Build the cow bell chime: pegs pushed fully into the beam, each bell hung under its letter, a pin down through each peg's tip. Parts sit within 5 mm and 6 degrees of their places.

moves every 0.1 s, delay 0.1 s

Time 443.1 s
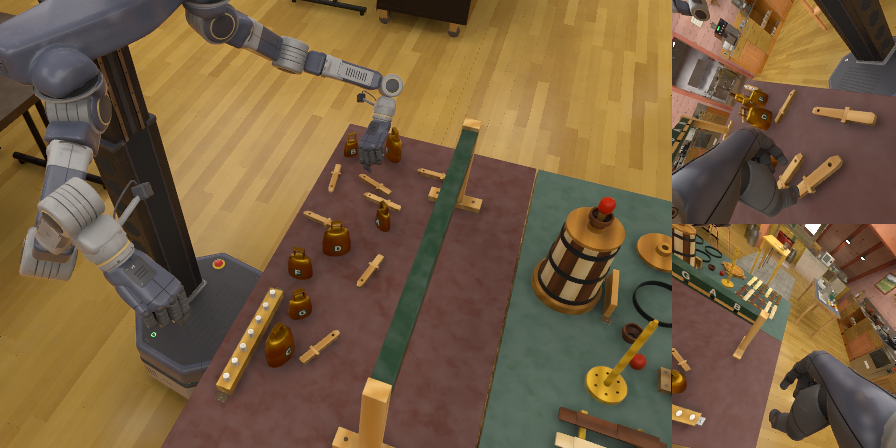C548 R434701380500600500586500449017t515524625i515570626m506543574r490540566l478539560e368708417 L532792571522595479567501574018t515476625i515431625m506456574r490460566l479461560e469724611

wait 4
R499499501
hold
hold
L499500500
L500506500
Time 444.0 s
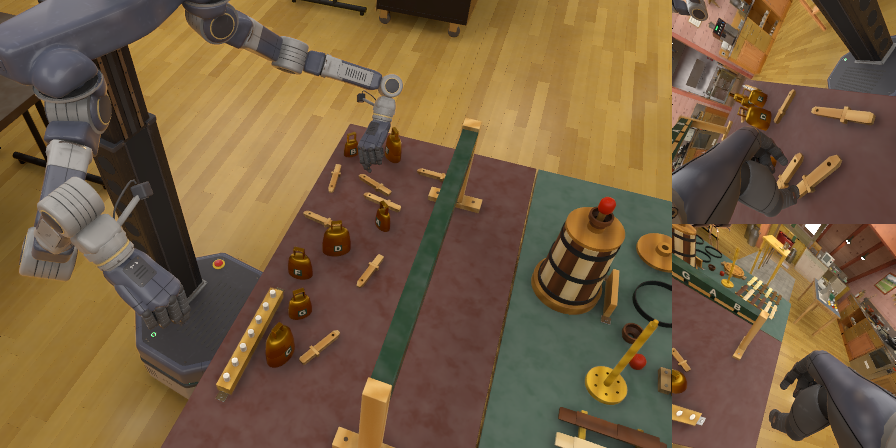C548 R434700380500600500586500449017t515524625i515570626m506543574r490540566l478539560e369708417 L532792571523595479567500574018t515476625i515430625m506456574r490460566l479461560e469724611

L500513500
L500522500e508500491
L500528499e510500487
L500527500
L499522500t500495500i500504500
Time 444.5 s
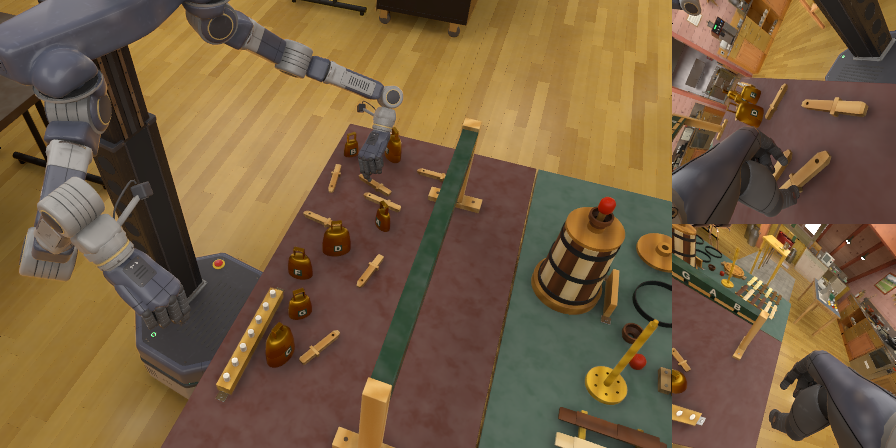C548 R434700380500600500586500449017t515524625i515570626m506543574r490540566l478539560e369708417 L532803570522595479567500574018t515476625i515430625m506456574r490460566l479461560e472724608

L500514500t500494500i500505500
R498499501 L499509500t500494500i500505500
L499504501t500495500i500505500
L499502501t499496500i500505500
Lt499495500i500505500
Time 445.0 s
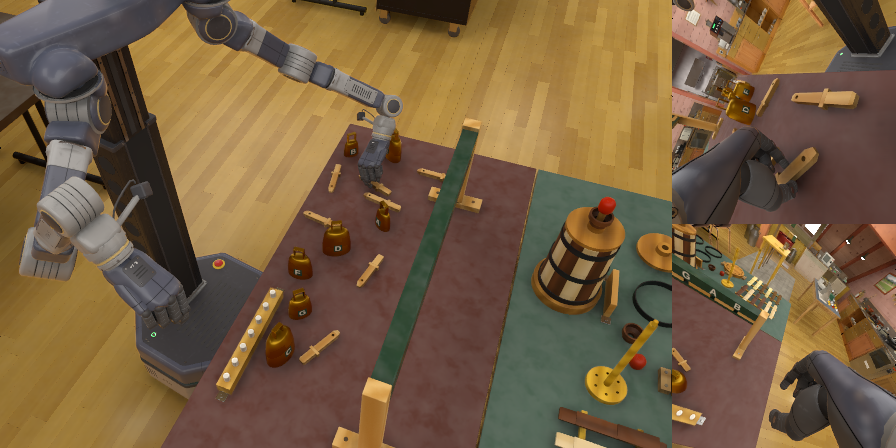C548 R434700380500600500586500449017t515524625i515570626m506543574r490540566l478539560e368708417 L532810571523595479567500574008t515469625i515437626m506456574r490460566l479461560e475725602

Lt500497500i500501500
Lt501495498i501506498r500500499l500500499
Lt502490496i502511496m500500497r500500497l500500497
L499499500t502486495i503515495l501500497
Lm500500497r500500497
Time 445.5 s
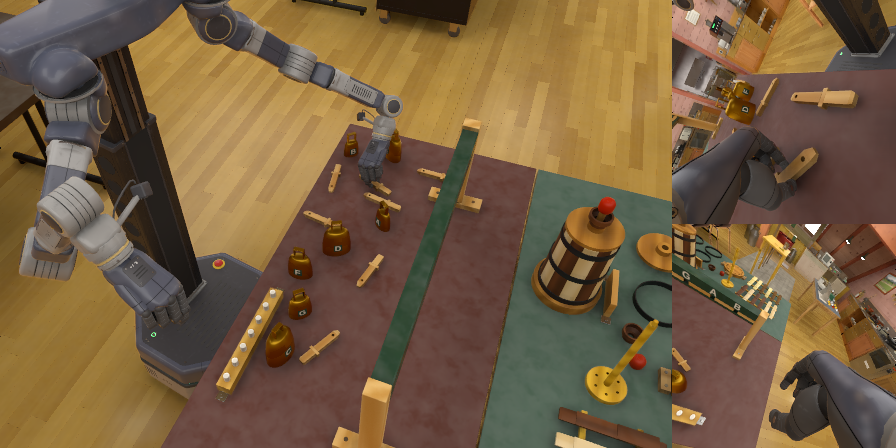C548 R434700380500600500586500449017t515524625i515570626m506543574r490540566l478539560e368708417 L533810570523595479567500574005t515467624i516439625m506456572r490460564l479461557e475725602

R501502504 Lt501488496i501512496m500500497r500500497l501499498
R506506510500499499500 Lt501489497i501510497m500500497l501500498
R513512520499497499500 L499496500t501490497m500500497r500500497l500500498
R519519530499495499500 L499489500i501509497m500500497r500500497l500500498
R523524537499493498500 L499481496t501491497m500500497l500500498
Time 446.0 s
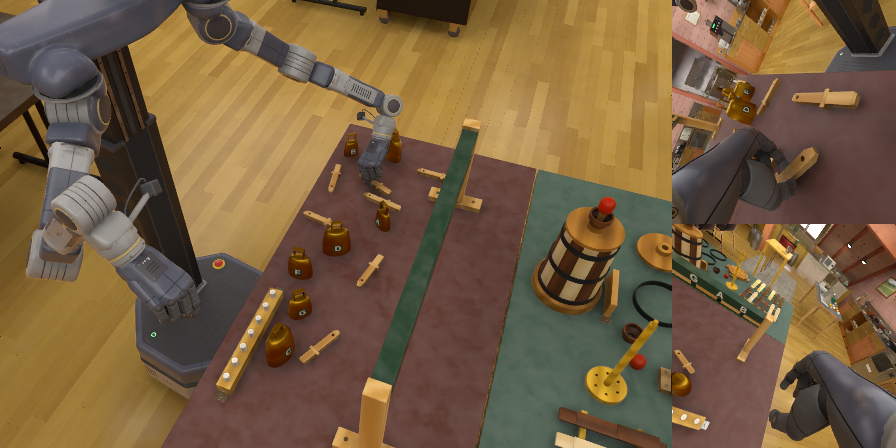C548 R438704385501600499587499452017t515524625i515570626m506543574r490540566l478539560e370711418 L533808570523595479567500574005t515467624i516439625m506456568r491460560l479460555e475725603

R526526541499493498500 L500473488499498500500t501491498m500500497r500499497l500499498
R526527541499493498500e507522516 L500468477499496500500i501508498m500500497l500499498e491500512
R526527541500493498500 L501465466500494500500t501492498
R526527540500493498500 L501464459500494500500t501491498m500499498r499499499l500499499
R527527540500492498500 L501466456500494500500
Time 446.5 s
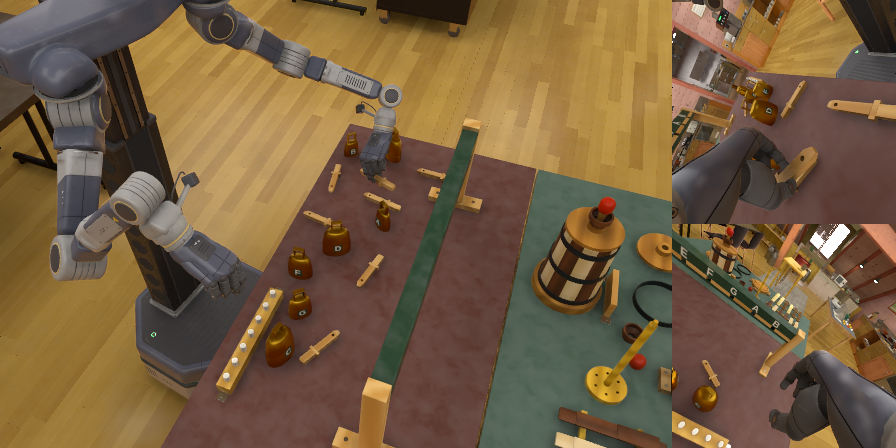C548 R453719407504600498593495464018t515524625i515570626m506543574r490540566l478539560e374724427 L533793559524595481562500578005t515467624i515439626m506456564r491459557l479459552e470725609

R526527540499492498500 L501468455500493500500t501492498r499499499
R526527541499493498500 L501469454499493500500r500498499
R526527541500493498500e506514518 L501469454499494500500e513494491
R526527540500493497500e506512517 L501470454500494500500e516491489
R526527540500493497500e507512517 L500472453500493500500e517492486
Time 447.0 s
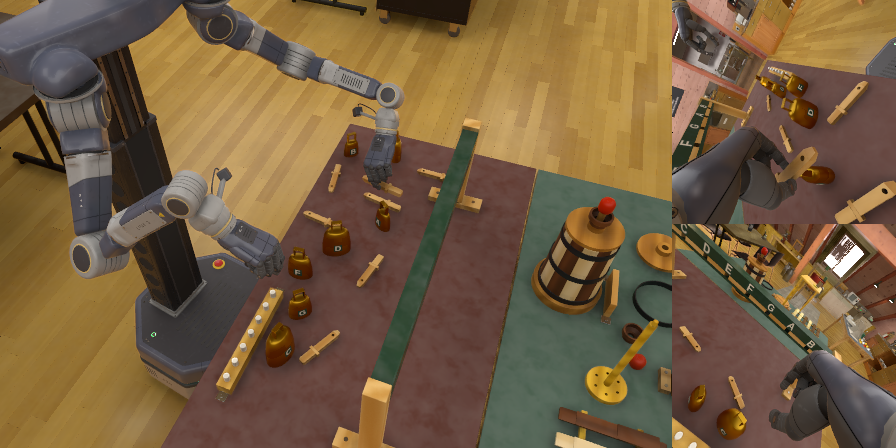C548 R470736431509600498597491478018t515524625i515570626m506543574r490540566l478539560e379735439 L535774531526595484552500586006t515467624i515439626m507455563r490457556l478459551e476723604

R526527540500493498500 L499473452499493499500e517492482
R526527540499493498500 L499474451499494499500e518490479
R526527540499492497500 L499475451500494500500e519489476
R526527540500492497500 L499477450500493500500e520488473
R526527540500493498500 L498478450499494500500e518487471
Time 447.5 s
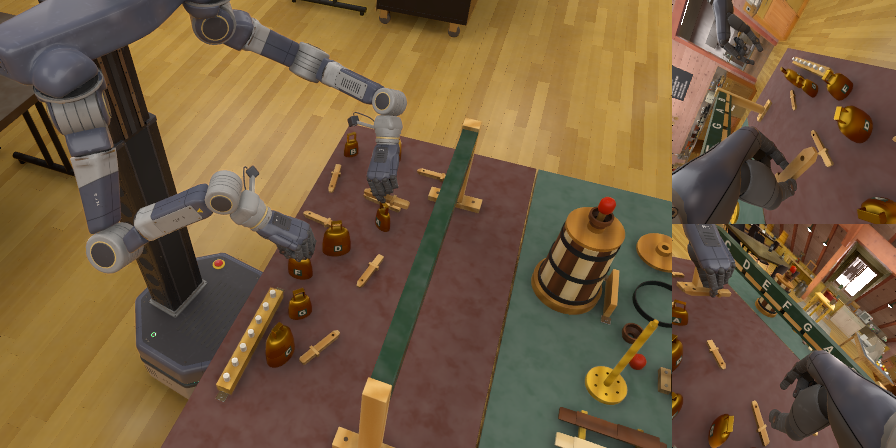C548 R483749451512599499599488491018t515524625i515570626m506543574r490540566l478539560e383739446 L535762507528595487542500591005t515467624i515439626m507455563r490457556l478459551e483719595

R526527540500493498500 L497480449499495500500e517485467
R526527540500493497500 L497481449
R525526539500495497500 L497483449500498499500
R525525538500497498500 L496485450
R521521532500498499500 L497488458
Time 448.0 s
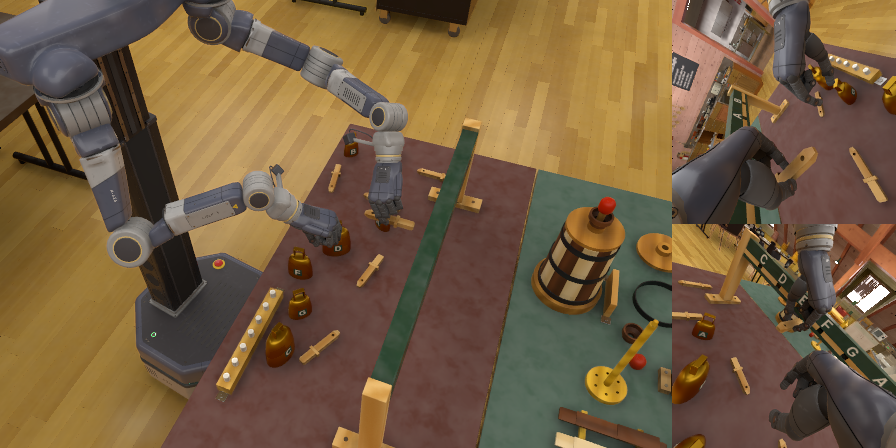C548 R498764473515599500599485503018t515524625i515570626m506543574r490540566l478539560e391740451 L534752479528595489536500593005t515467624i515439626m507455563r490457556l478459551e492711576

R515515522 L499491471
R509508513 L499495484
hold
L498498500
hold
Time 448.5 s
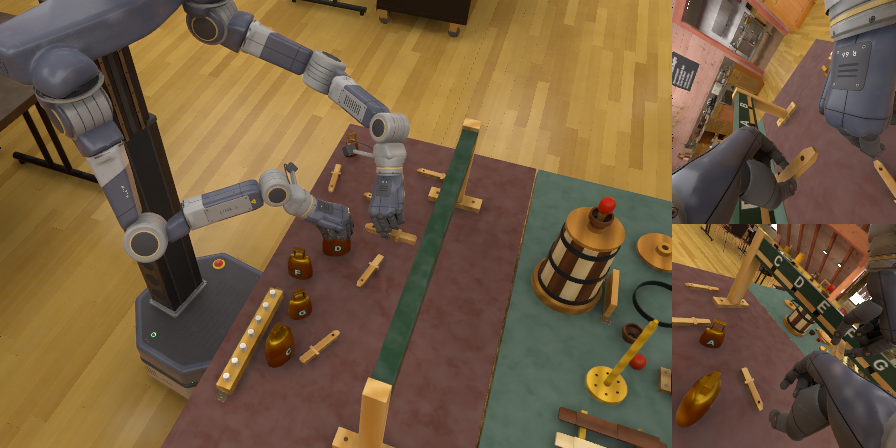C548 R505770482516599500599484504018t515524625i515570626m506543574r490540566l478539560e398739453 L534749468529595489535500593005t515467624i515439626m507455563r490457556l478459551e494706564

hold
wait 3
L498499501
hold
hold
hold
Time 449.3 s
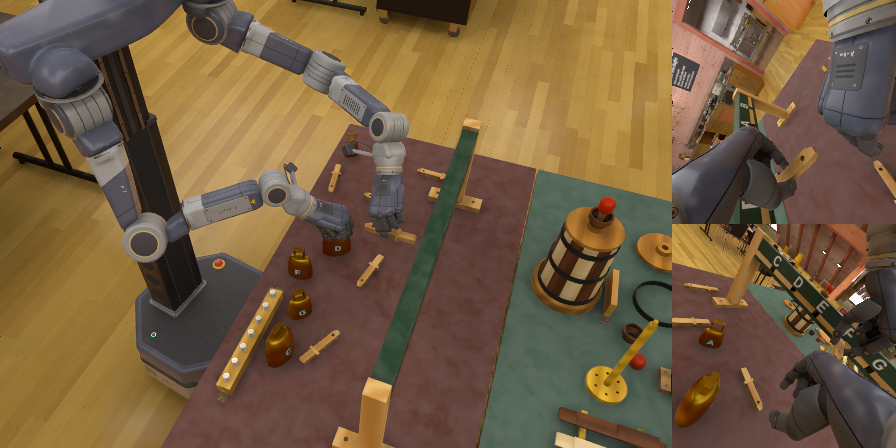C548 R505770481516599500599484504018t515524625i515570626m506543574r490540566l478539560e398739453 L534749468529595489536500593005t515467624i515439626m507455563r490457556l478459551e494706564

R507495496 L503501499499501500500
R515490493 L506502497497501500500
R516489493 L506501497
R513493495 L504500498
R512495495 L503498498
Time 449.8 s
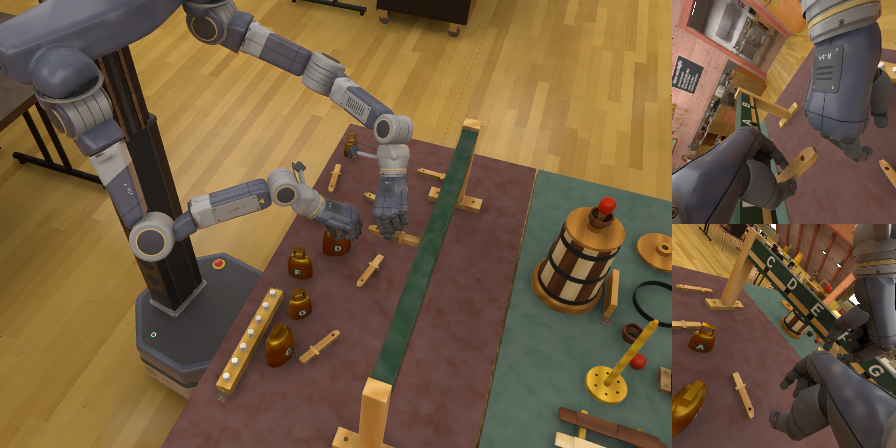C548 R510767479516599500599484504018t515524625i515570626m506543574r490540566l478539560e403736451 L536750467528595486536502593005t515467624i515439626m507455563r490457556l478459551e494707563

R511496495e512490494 L503498498
R510497496 L503499499
R509498496 L503499499
R506498498
hold
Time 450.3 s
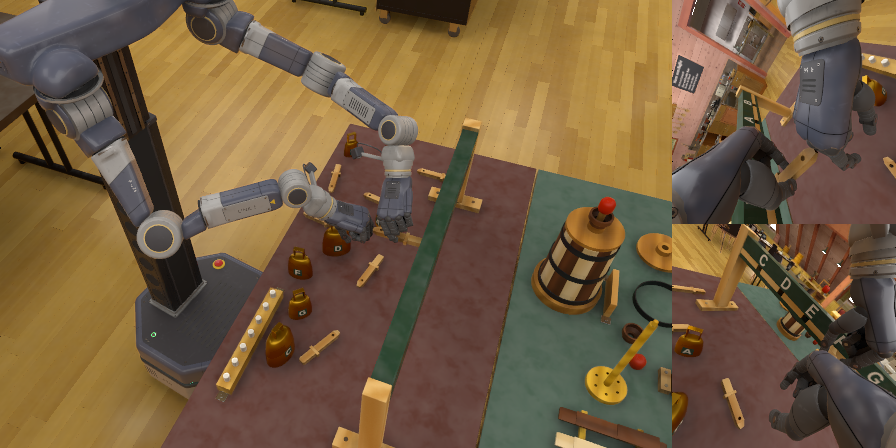C548 R517766476516599500599484504018t515524625i515570626m506543574r490540566l478539560e409731449 L538750466528595486536502593006t516467624i515439626m507455563r490457556l478459551e494705560

hold
hold
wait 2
R498500500
hold
R499500501
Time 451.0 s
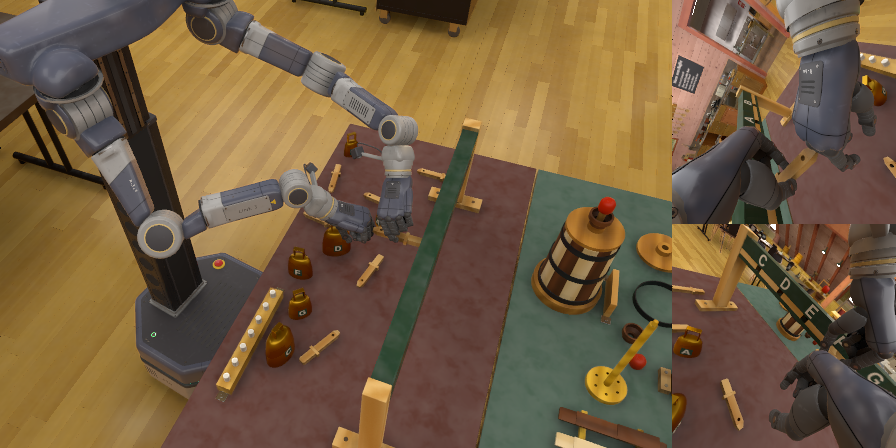C548 R517766476516599500599484504018t515524625i515570626m506543574r490540566l478539560e409731449 L538750466529595486536502593006t516467624i515439626m507455563r490457556l478459551e494705560

R499500501
hold
hold
R503500498 L500499500
R508500495501500500500
R511500493 L501499500
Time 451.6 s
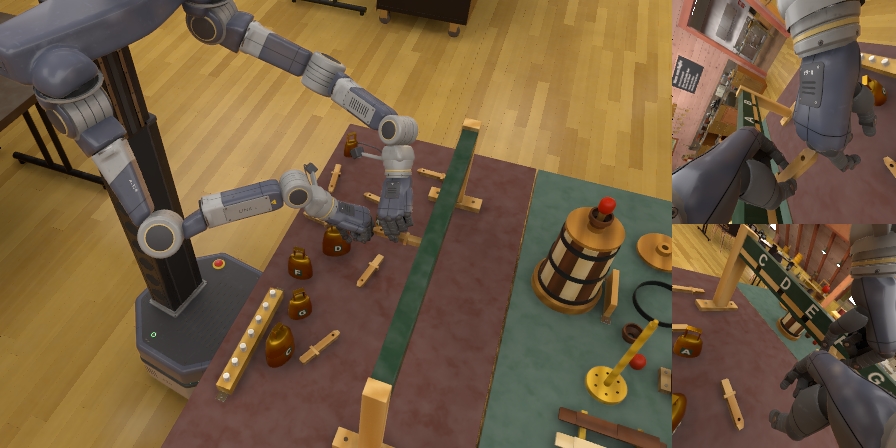C548 R517766476516599500599484504018t515524625i515570626m506543574r490540566l478539560e410731450 L538750466529595486536502593006t516467624i515439626m507455563r490457556l478459551e494705560

R513499491 L503499499t500494498i501506498
R517499489 L504500498t500498499i500503499
R520499488r500501501 L504500498t501501500i500500499
R521498488m500502502 L503500499t501503500i500499500
R521498488 L502497500t501504500i500497500
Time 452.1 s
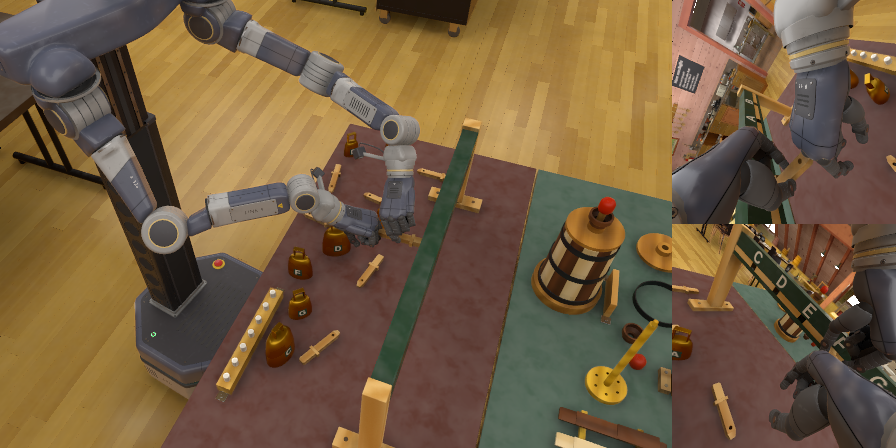C548 R523767473518598500598482504017t515524625i515570626m506542573r490539565l478539560e415727450 L540749465529595486536502593007t515468624i515437625m507455563r490457556l478459551e494704557

R519498487m501503502r500502501 L501490500t501505500i500497500e504492501
R516498487 L501483500t500507500i500494499m500502503r500502504l500501502
R514497485r499502502 L501480499i500495500m500503505r500501503l500502505
R513496486 L503482498t499503500i500497500m500501509r500502507l500501504
R504496494m501503504 L504487498m500500506r500501504
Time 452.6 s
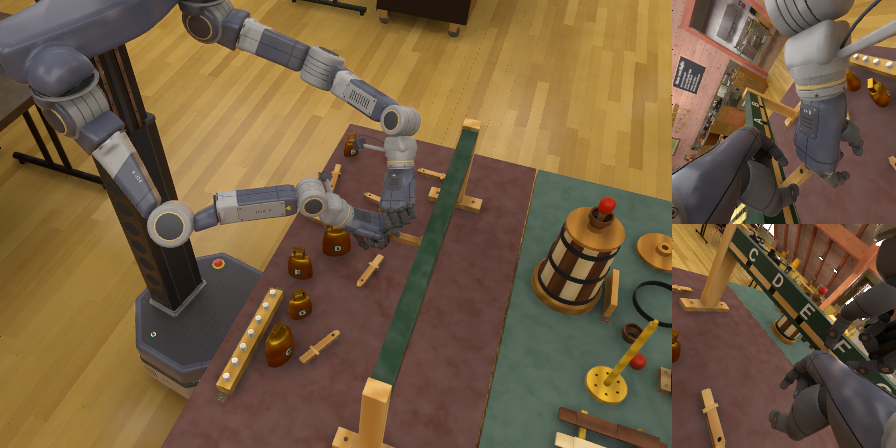C548 R527767472520598499598480505017t515524625i515570626m506542572r491540564l479539560e417726451 L539742466529595486536503593017t516475624i515431625m507457566r490458559l478460553e495700558

R494495502r499502503 L504492498m500499505r500500504l500500502
R484496507m500503504r499501503e493502496 L502496499r500500502
R477496509e489505495 Lr500500502
R480496508m499499500r500499500 Lm500499501r500500502l501500502
R489497504m500499499 Lr500500502
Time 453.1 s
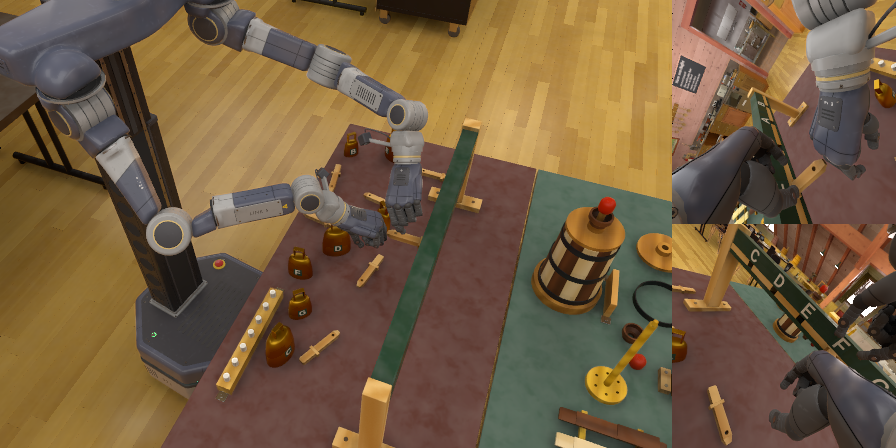C548 R522766474517599501599483504019t515524625i515570626m507546576r489541568l478539560e412729449 L542738464528595486536502593018t515476624i515430625m507457573r490459564l478460557e497698559

Rm500499499r501499499 Lr500501501
R500500500m500499499r500499499 Lr500501501l500501501
Rm500499499
Rr500500499
hold
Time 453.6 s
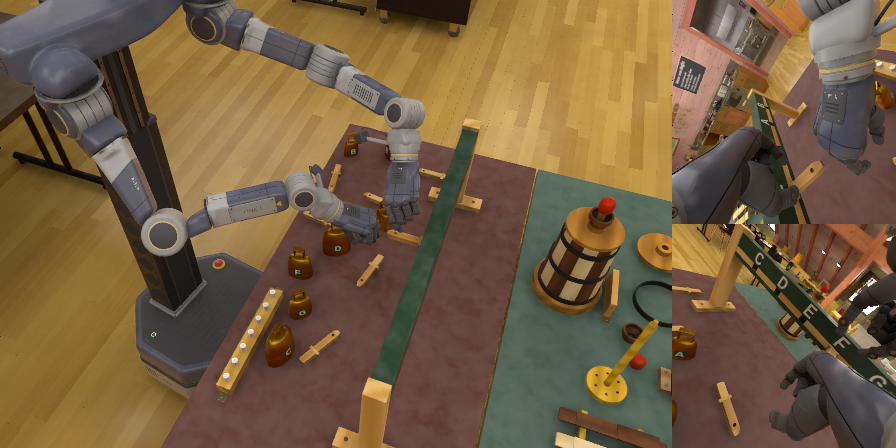C548 R520766475516599501599484504018t515524625i515570626m506544575r490540567l478539560e412729449 L541738465529595486536502593018t515476624i515430625m507456574r490460566l478461559e496698559

R499498500 L498498500
hold
hold
hold
R493499497 L494499503500497499500
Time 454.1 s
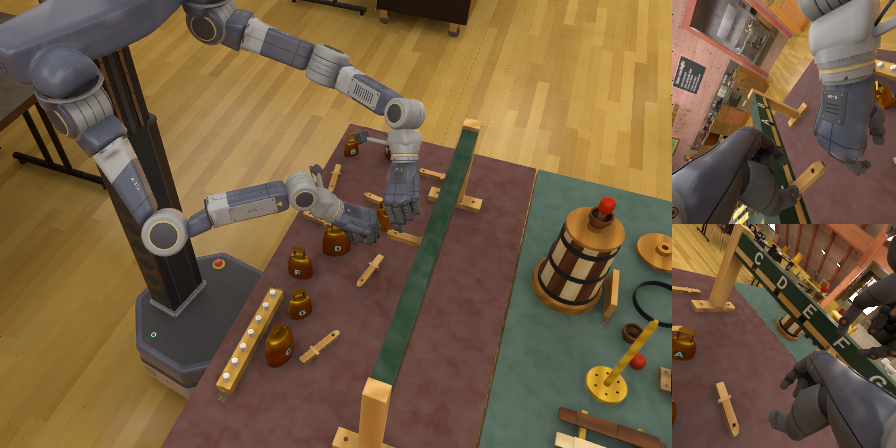C548 R520766475516599501599484504018t515524625i515570626m507544575r490540566l478539560e412729449 L541738465529595486536502593018t515476624i515430625m507456574r490460566l478461559e496698559

R485499492 L487499506500494499500
R475500483 L480501510500489498500
R468501475 L475503512500485497500e500509527
R464501470 L472505514500483497500
R463502467 L472507514500482497500
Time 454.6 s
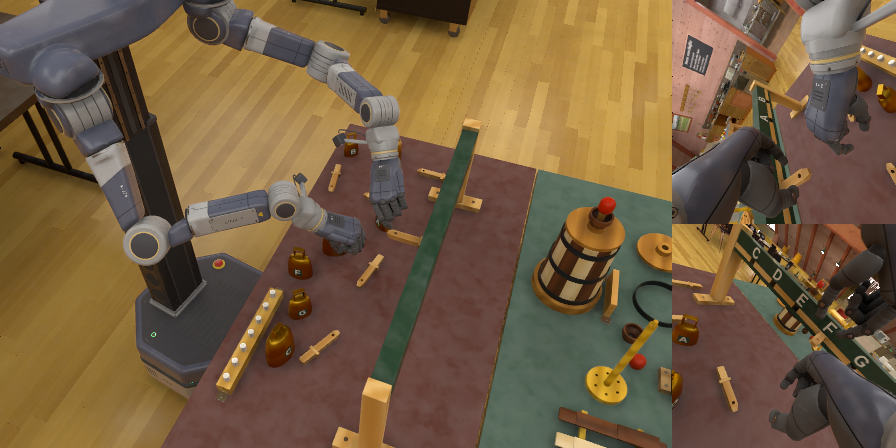C548 R507766464516599501599484504018t515524625i515570626m507544575r490540566l478539560e398735447 L531739470535593493515501599018t515476624i515430625m507456574r490460566l478461559e496703572

R462502466e464511498 L472507514500481498500
R462502466e465509500 L472507514500481498500
R463502467e467508504 L473507514500481497500
R462503467e469508507 L474507514501481497500
R462503467e471507508 L475507514501482497500
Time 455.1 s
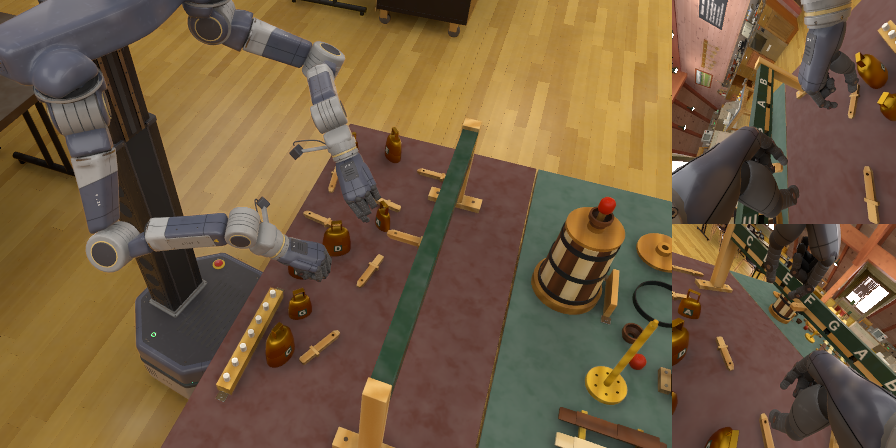C548 R489767448516599501599484504018t515524625i515570626m507544575r490540566l478539560e382740448 L518743477540592505484501599018t515476624i515430625m507456574r490460566l478461559e494709577

R462503467e474505509 L476506513501483497500
R462503467 L482504510501487498500
R463504468 L488502507501491499500
R465503469 L493502504
R467503472
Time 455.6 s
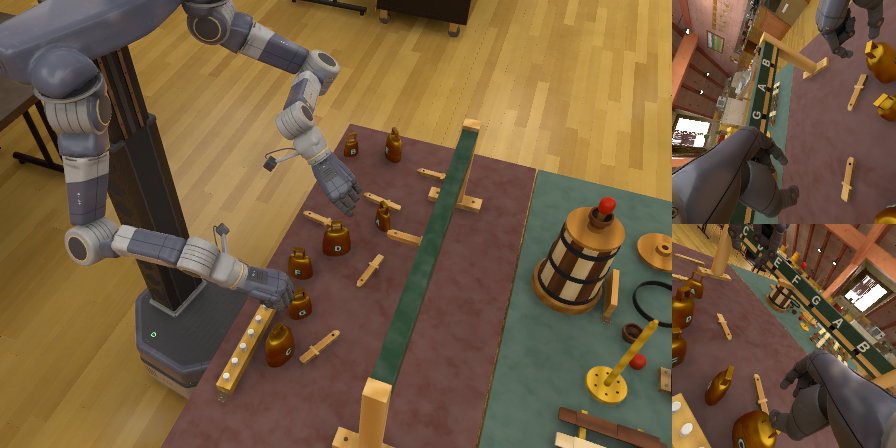C548 R467769428516599501599484504018t515524625i515570626m507544575r490540566l478539560e366744456 L508745483540590516460501592018t515476624i515430625m507456574r490460566l478461559e490715575

R474502479 L500499501500500500500
R483501487
R492500494
hold
hold
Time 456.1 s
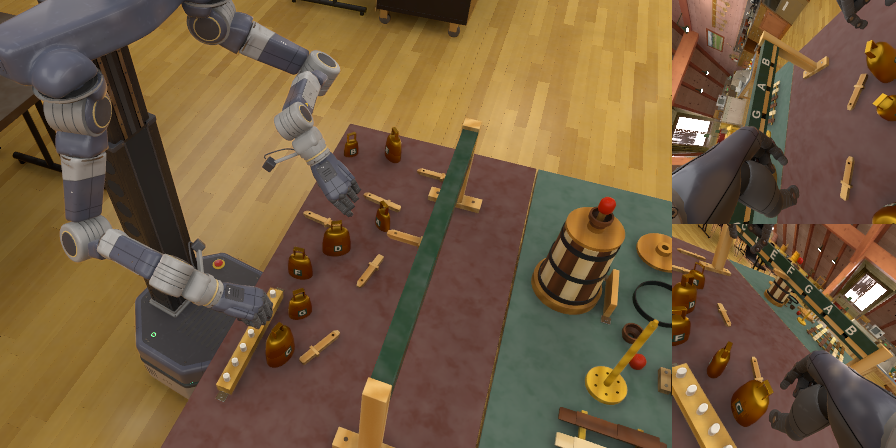C548 R459770421516599501599484504018t515524625i515570626m507544575r490540566l478539560e363744457 L509745483540590516460501592018t515476624i515430625m507456574r490460566l478461559e490714575

hold
hold
hold
R499499502 L499500502
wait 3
B500503501
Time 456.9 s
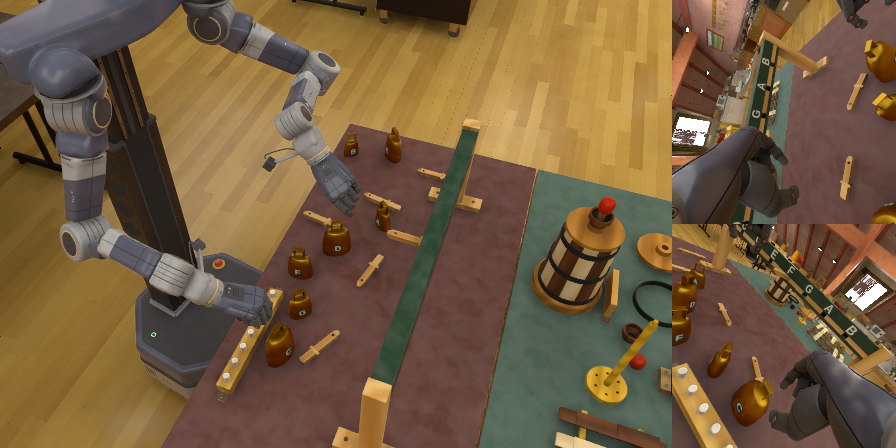C548 R459770421516599501599484504018t515524625i515570626m507544575r490540566l478539560e363744457 L509745484540590516460501592018t515476624i515430625m507456574r490460566l478461559e490715575

B501512505
B502524510
B503537514
B504548518
B505556521
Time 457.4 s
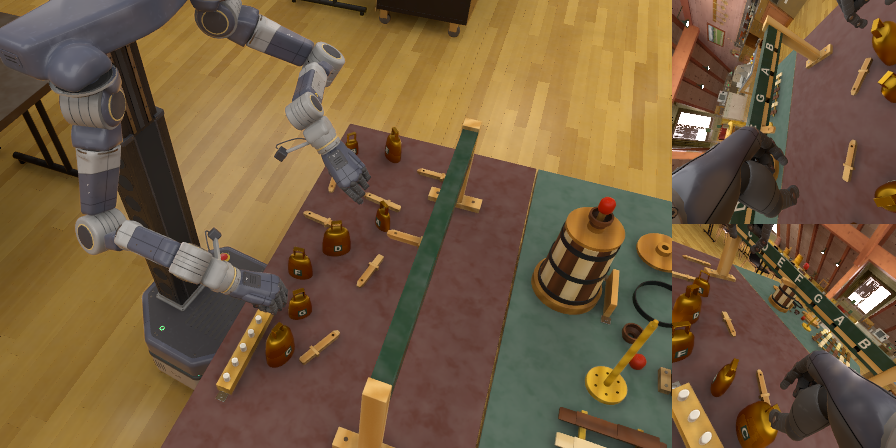C548 R472770437516599502598484508018t515524625i515570626m507544575r490540566l478539560e375744469 L519745501540590518457501590018t515476624i515430625m507456574r490460566l478461559e497715593

B505560523
B504562524
B504561524
B504557523
B504551520
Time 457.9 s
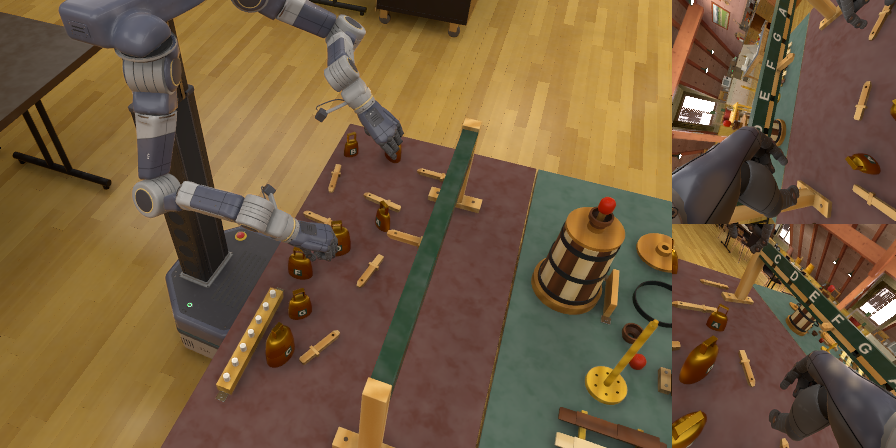C548 R499770473515599503597484516018t515524625i515570626m507544575r490540566l478539560e399744496 L541745541538590521449501586018t515476624i515430625m507456574r490460566l478461559e511715629

B503543517
B503532513
B502519508
hold
hold
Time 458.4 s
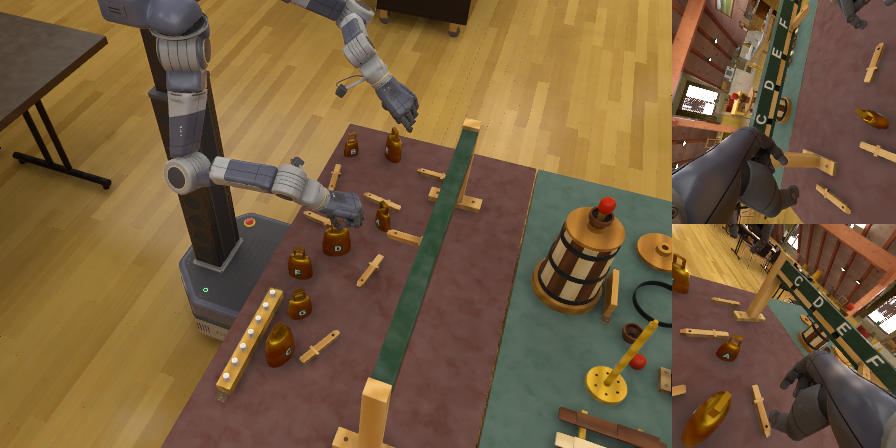C548 R511770491515599503597485521018t515524625i515570626m507544575r490540566l478539560e410744509 L550746561537590523445501584018t515476624i515430625m507456574r490460566l478461559e515715647

hold
hold
hold
hold
hold
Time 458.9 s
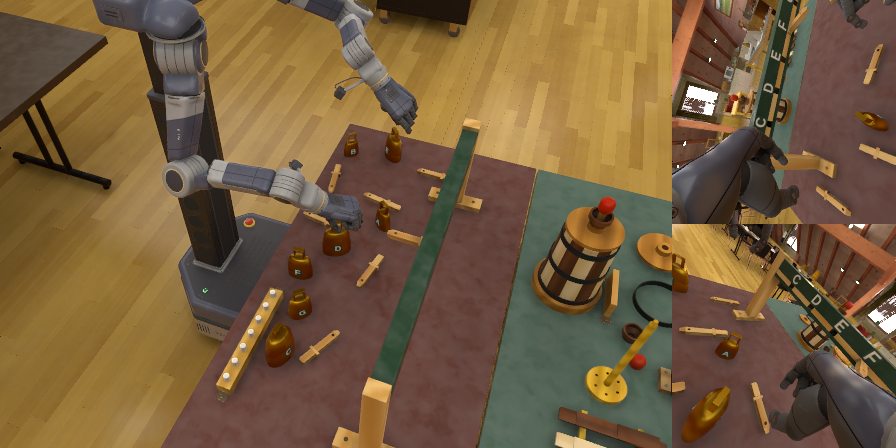C548 R510770490515599504597484520018t515524625i515570626m507544575r490540566l478539560e410744509 L549745559537590523445501584018t515476624i515430625m507456574r490460566l478461559e515715647

hold
hold
R499500500 L499500500
R499505501e501505499 L499505501e500505500
R499512501e501513499 L499513502e500513500
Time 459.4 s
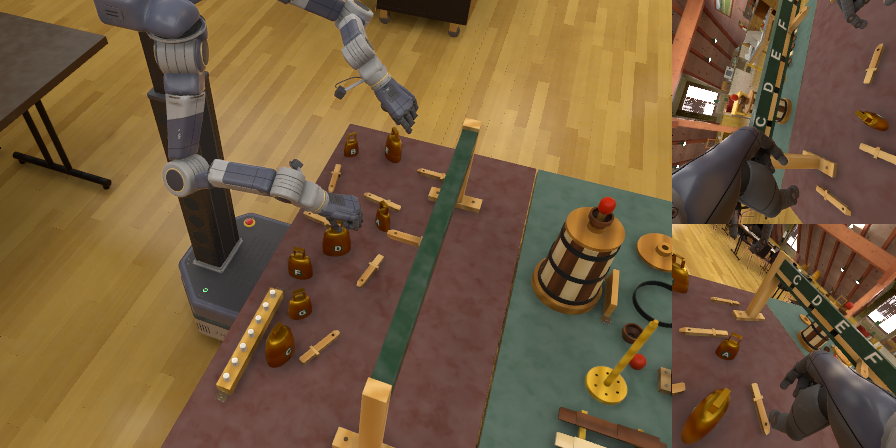C548 R510771490515599504597484520018t515524625i515570626m507544575r490540566l478539560e410745509 L549746559537590523446501584018t515476624i515430625m507456574r490460566l478461559e515715647

R499520501e501519499 L500520501e500520500
R500525501e500521500 L500524500e499523500
R499525501e500521501 L499525500e499523500
R499521501e501520500 L499522501e499521500
R499518500e501519498 L499518501e500520500
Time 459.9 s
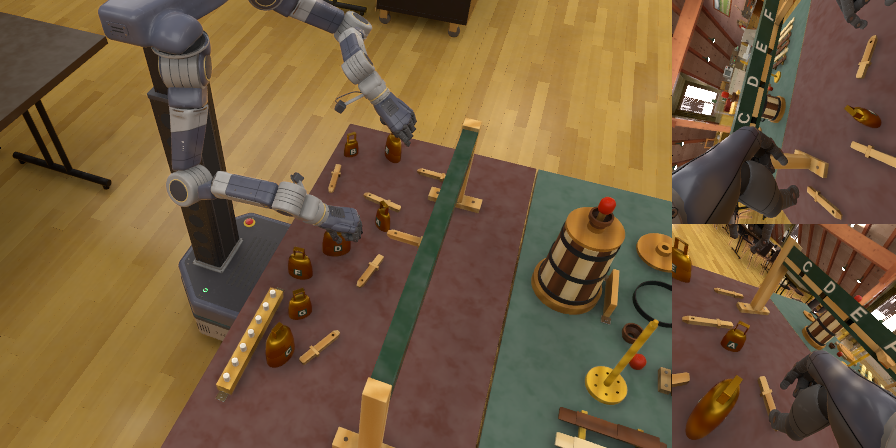C548 R510784490515599504597484520018t515524625i515570626m507544575r490540566l478539560e410756510 L549759559537590523446501584018t515476624i515430625m507456574r490460566l478461559e515727647

R499518500e501519498 L499518501e500520499
R499516501e501519497 L499516501e502518499
R499509501e501515496 L499509501e503513499
hold
hold
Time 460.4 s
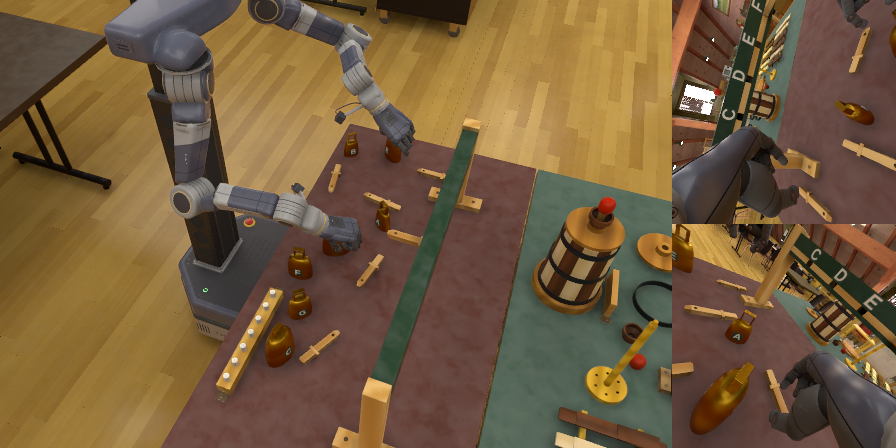C548 R510790490515599504597484520018t515524625i515570626m507544575r490540566l478539560e410765509 L549766559537590523445501584018t515476624i515430625m507456574r490460566l478461559e515735647

hold
hold
hold
L494503502500498500500
L488506504500494499500
L480510506501490498500
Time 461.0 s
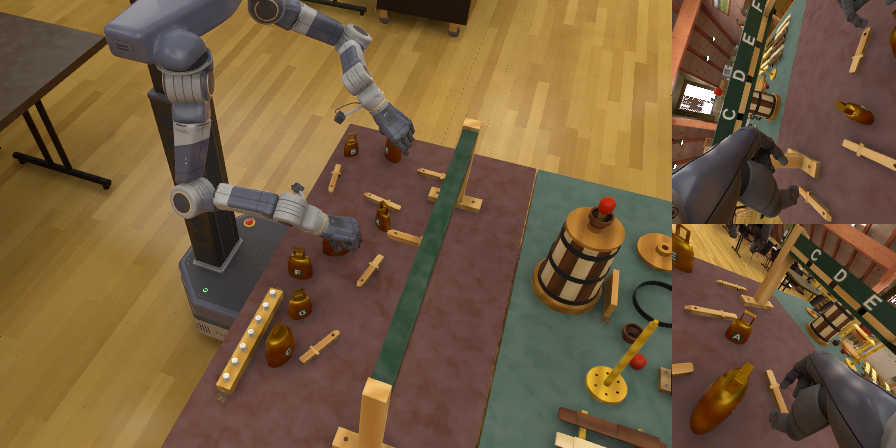C548 R510790490515599504597484520018t515524625i515570626m507544575r490540566l478539560e410765509 L547766560537590524444501583018t515476624i515430625m507456574r490460566l478461559e514736646

L474515508502487498500
L469518509502484498500
L468518509502483498500e491514482
L468518510503483499500e491512481
L468519511503483499500e489514481
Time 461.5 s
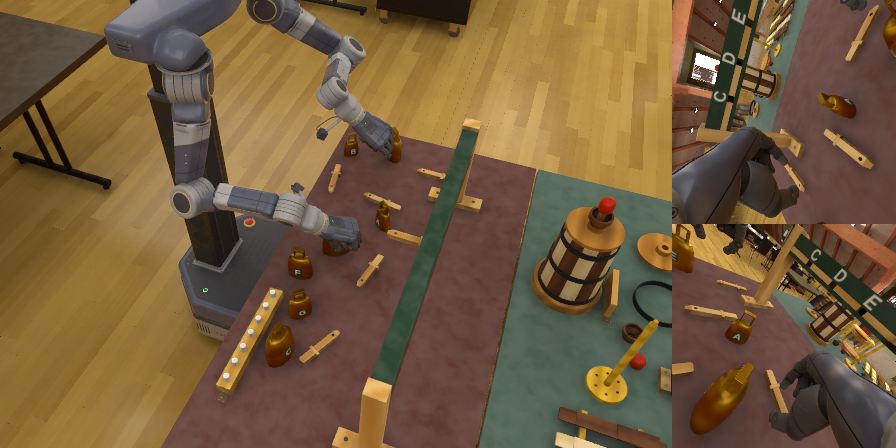C548 R510790490515599504597484520018t515524625i515570626m507544575r490540566l478539560e410765509 L534774564532588535425501567018t515476624i515430625m507456574r490460566l478461559e510743640

L468519511503483499500e487515482
L469517511503483499500
L473515510502485499500e482517486
L477512508501488499500e461531491
L478512508502488499500e433544493
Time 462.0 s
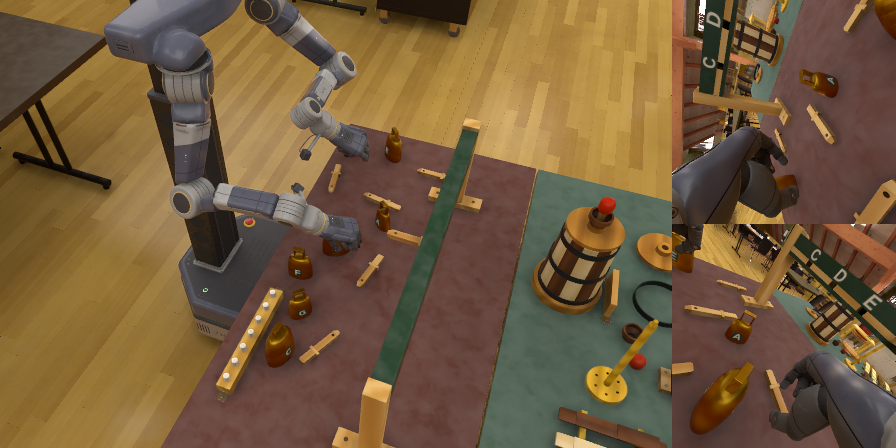C548 R510790490515599504597484520018t515524625i515570626m507544575r490540566l478539560e410765509 L516784570521586547408501539018t515476624i515430625m507456574r490460566l478461559e497755631

L474515512503487500500e423540494
L472517515503488500500e434527498
L477514513502493499500e458514503
L485509509
L493504505
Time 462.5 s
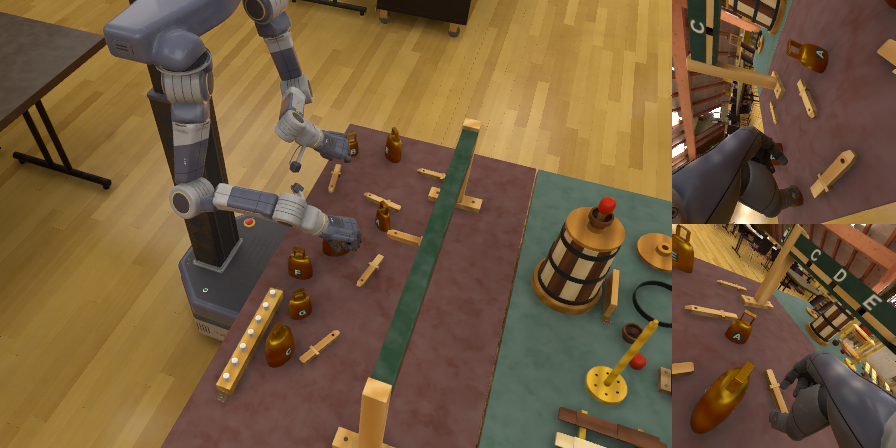C548 R510790490515599504597484520018t515524625i515570626m507544575r490540566l478539560e410764509 L503792576511584554402500521018t515476624i515430625m507456574r490460566l478461559e469768630

hold
hold
L500500500
L500506500
L499514500500499500500
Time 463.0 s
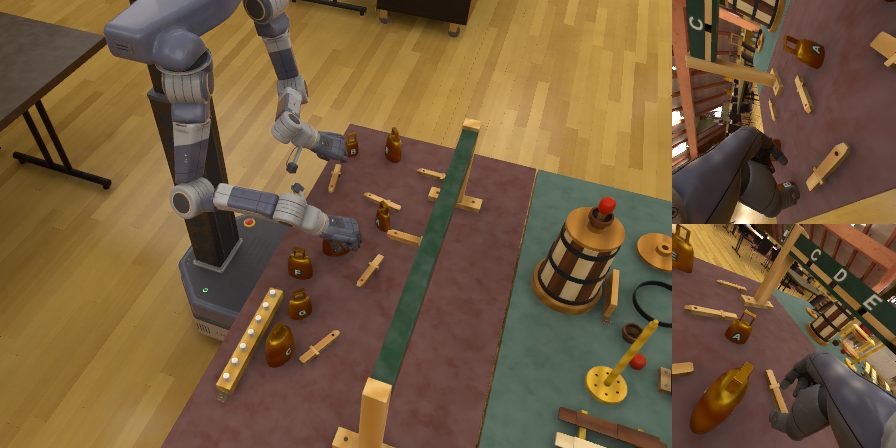C548 R510790490515599504597484520018t515524625i515570626m507544575r490540566l478539560e410764509 L502793577512584553402500521018t515476624i515430625m507456574r490460566l478461559e468768631

L499523501
L499529500
L499528500
L500523500t500496500i500504500
L500516501i500505500
